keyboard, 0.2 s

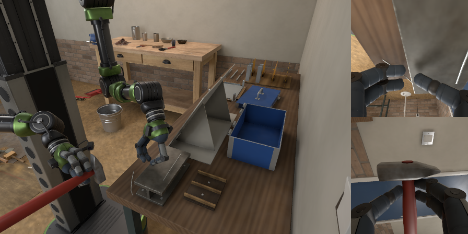R -236 391 399, 72 -10 -69, -3 -99 12, 14, tips 0 -17 145, 12 14 146, -12 14 146. L -96 485 542, -24 92 -30, 76 -1 -66, 12, tips 0 15 129, 12 -14 131, -12 -15 130. Base. Camera 551, -1 50 87, 100 2 0

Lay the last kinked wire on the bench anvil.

R> x14 L> r6 x1
